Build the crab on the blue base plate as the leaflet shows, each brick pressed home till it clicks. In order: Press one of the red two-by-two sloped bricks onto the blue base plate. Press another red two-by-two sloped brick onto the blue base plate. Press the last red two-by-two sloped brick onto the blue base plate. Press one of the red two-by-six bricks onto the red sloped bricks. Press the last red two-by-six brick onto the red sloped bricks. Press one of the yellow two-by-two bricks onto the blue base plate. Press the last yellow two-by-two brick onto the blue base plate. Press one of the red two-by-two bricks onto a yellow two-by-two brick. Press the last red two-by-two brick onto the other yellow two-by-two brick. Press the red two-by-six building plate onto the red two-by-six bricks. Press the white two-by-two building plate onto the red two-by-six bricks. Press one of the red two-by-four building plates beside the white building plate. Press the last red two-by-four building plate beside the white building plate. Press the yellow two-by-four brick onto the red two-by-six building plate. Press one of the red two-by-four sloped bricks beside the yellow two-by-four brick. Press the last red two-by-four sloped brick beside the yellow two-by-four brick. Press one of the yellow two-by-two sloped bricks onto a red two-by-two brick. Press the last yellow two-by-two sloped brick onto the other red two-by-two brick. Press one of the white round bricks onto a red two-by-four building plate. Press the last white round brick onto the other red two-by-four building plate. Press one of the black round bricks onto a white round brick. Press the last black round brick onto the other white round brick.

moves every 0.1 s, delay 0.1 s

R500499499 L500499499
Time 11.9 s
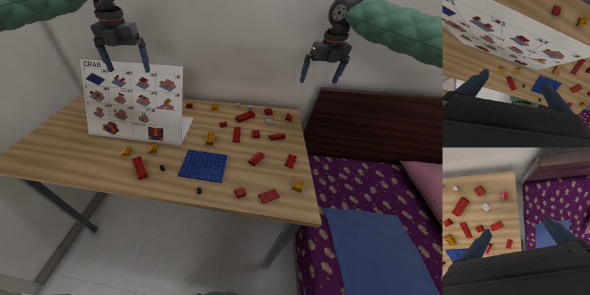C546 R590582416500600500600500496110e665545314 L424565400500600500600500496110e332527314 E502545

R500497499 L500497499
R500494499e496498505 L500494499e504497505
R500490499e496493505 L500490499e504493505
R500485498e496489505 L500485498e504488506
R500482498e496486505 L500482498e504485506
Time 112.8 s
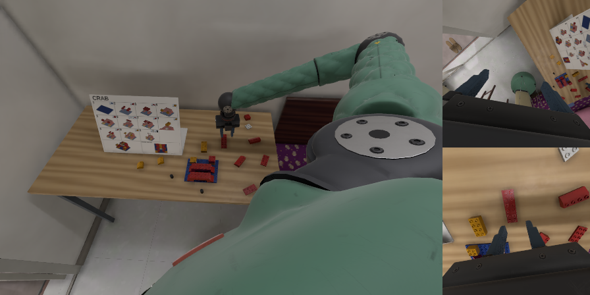C555 R508687403500600499599500510040e617571383 L330562311500600500578500563110e317524186 E461554

R529506544500493500500
R529507543500493500500
R529508544501493500500e497499502
R528508543501494500500
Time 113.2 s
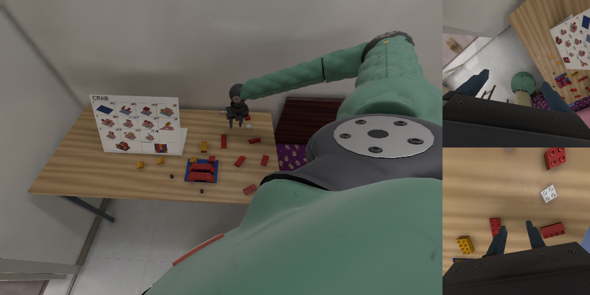C555 R521691422500600499598500521040e621570381 L330562311500600500578500563110e317524186 E461554

R528507543501494500500
R529508543501493500500
R528508541501493500500
R526507538500494499500
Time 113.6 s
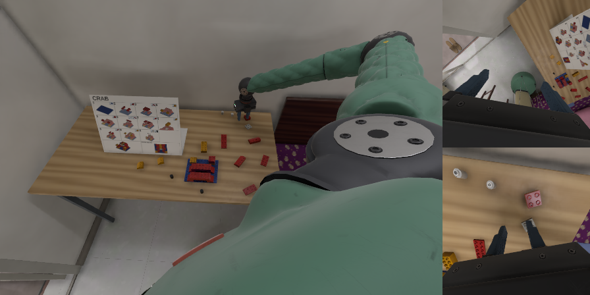C555 R533695440500600500595500530040e621570381 L330562311500600500578500563110e317524186 E461554

R519504528500496499500
R511502517501498500500
R505500507501499500500
hold
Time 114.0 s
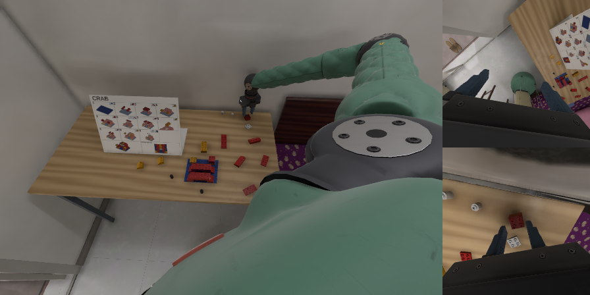C555 R540698451500600500594500535040e619571381 L330562311500600500578500563110e317524185 E461554

hold
hold
hold
hold
hold
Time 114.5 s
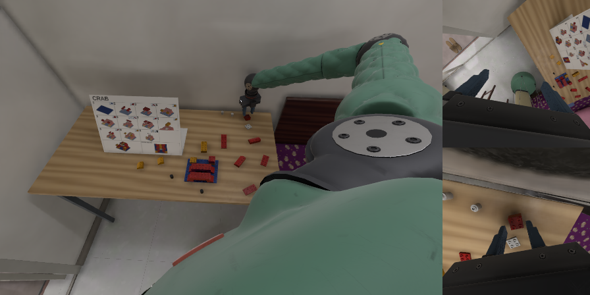C555 R540698451500600500594500535040e619572382 L330562311500600500578500563110e317524185 E461554

R500498498
hold
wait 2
R500507499e488506507
R500517499e485509508
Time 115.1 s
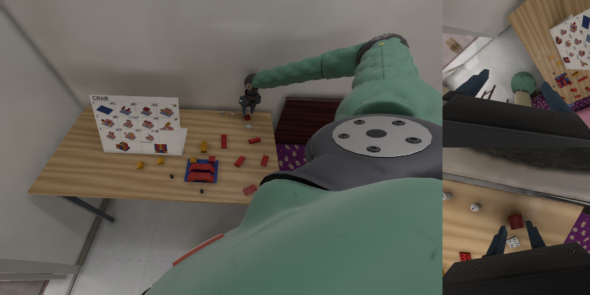C555 R540698451500600500594500535040e619572382 L330562311500600500578500563110e317524185 E461554

R499519499
R499516499
R500509499
hold
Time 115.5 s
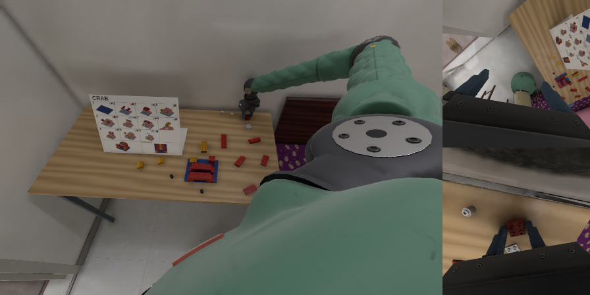C555 R540706451500600500594500535040e616574383 L330562311500600500578500563110e317524185 E461554

hold
hold
hold
hold
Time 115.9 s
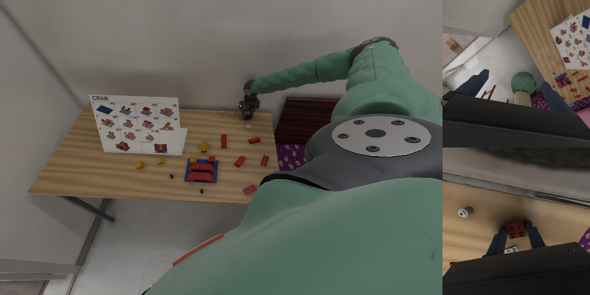C555 R540707451500600500594500535040e615575383 L330562311500600500578500563110e317524185 E461554

R499498499500500500460
hold
R500498499
hold
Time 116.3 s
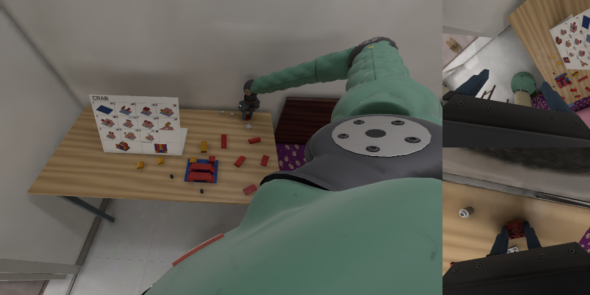C555 R540707451500600500594500535031e615575383 L330562311500600500578500563110e317524185 E461554

R498494496500499500500
R494488492500497500500
R485483483500493500500
R474482472500489500500
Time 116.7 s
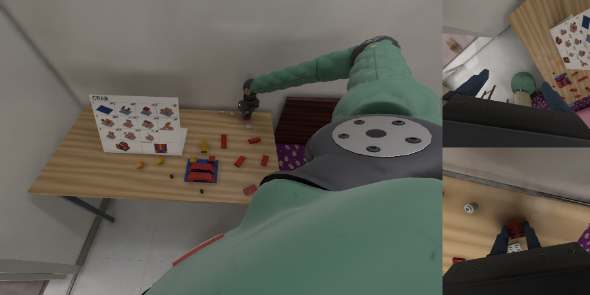C555 R538704449500600500592500538030e616574383 L330562311500600500578500563110e317524185 E461554

R465483463500485500500
R462486460500484500500e489500507
R461489460500483500500
R462490461500483500500
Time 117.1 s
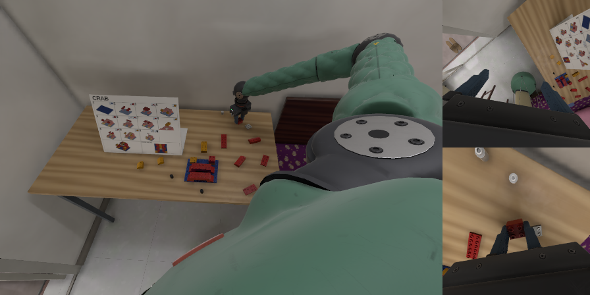C555 R523698435500600500582500557030e616572383 L330562311500600500578500563110e317524186 E461554

R463492460500484500500
R462492459500484500500
R461493458499483500500e477507512
R461493459499483500500e474507513
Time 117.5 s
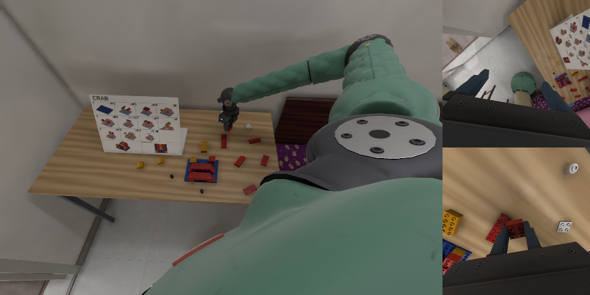C555 R508695418500600500566499575030e612574386 L330562311500600500578500563110e317524186 E461554

R461494459500483500500e472509513
R462495459500483500500e471511512
R462496460500484500500e469512512
R461497459500483500500e465512513
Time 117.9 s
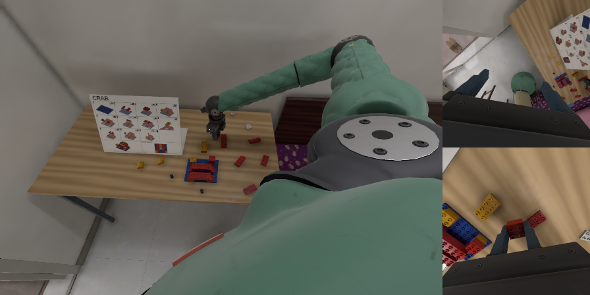C555 R492693402500600500545500589030e603576390 L330562311500600500578500563110e317524186 E461554

R462498459500483500500
R461499459500483500500
R463501461499484500500
R464503461499484501500e457516509
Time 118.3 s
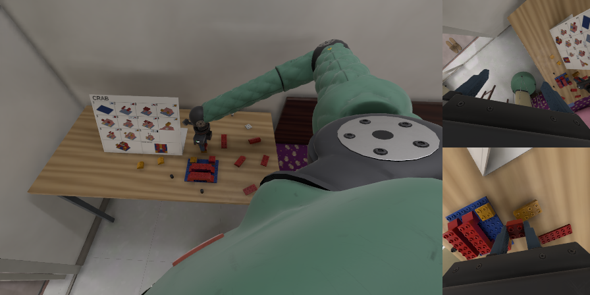C555 R475694385500600500522500597030e590581395 L330562311500600500578500563110e318524186 E461554

R472504469500488501500e463512507
R481506479500492500500
R491505489500496500500
R498502496
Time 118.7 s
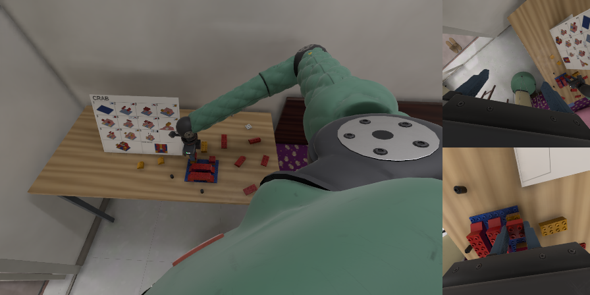C555 R465696374501600500507500600030e577586398 L331562311500600500578500563110e318524186 E461554

hold
R501499500
hold
hold
hold
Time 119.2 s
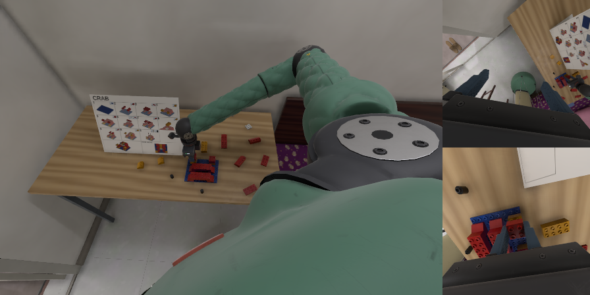C555 R464697374500600500506500600030e576587397 L330562311500600500578500563110e318524186 E461554

R501499500
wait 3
R501504499500499500500
R502508498
R502507498
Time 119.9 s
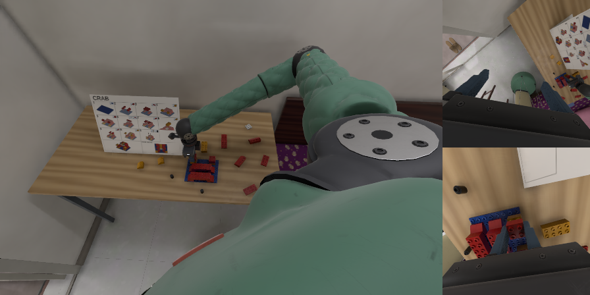C555 R465698374500600500506500600030e576587397 L330562311500600500578500563110e318524186 E461554

R501502500
hold
R499500500
R499500499
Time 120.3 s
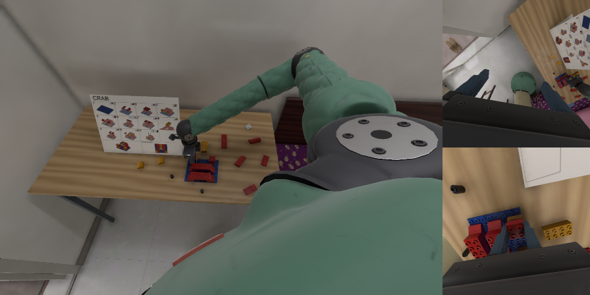C555 R465699374500600500506500600030e576588397 L330562311500600500578500563110e318524186 E461554

R500500498
R502501499
R502503500
R502505500
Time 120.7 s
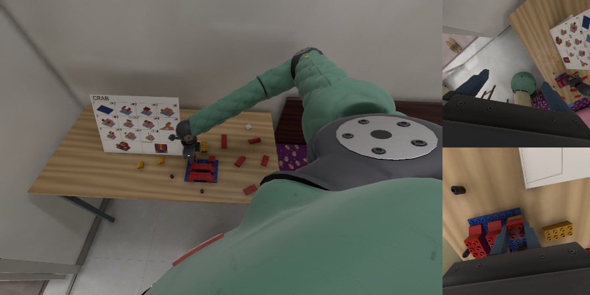C555 R464700373500600500505500600030e575589397 L330562311500600500578500563110e318524186 E461554

R502508500
hold
hold
R502502500
R502500500
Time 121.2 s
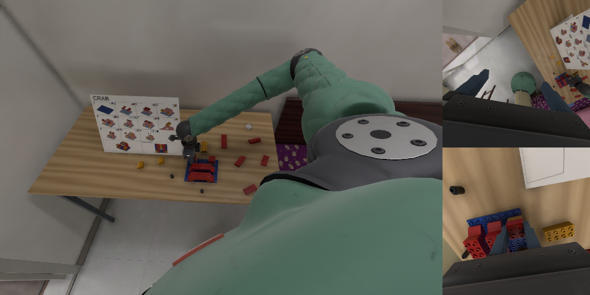C555 R464701374500600500505500600030e575589398 L330562311500600500578500563110e318524186 E461554

R502499500
hold
hold
hold
